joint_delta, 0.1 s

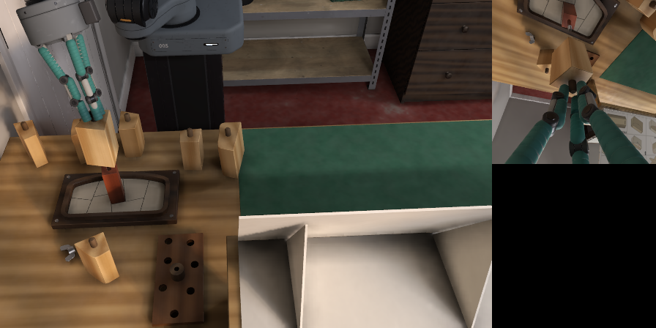R joints 31 -18 18 71 -5 86 -109, 650 -92 1147, 38 25 -89, -87 42 -25, 16. Torso joints 732. Base. Camera 1332 154 1718, -69 3 -73, 4 100 -1

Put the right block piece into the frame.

R546503527492516511408484 B500500500
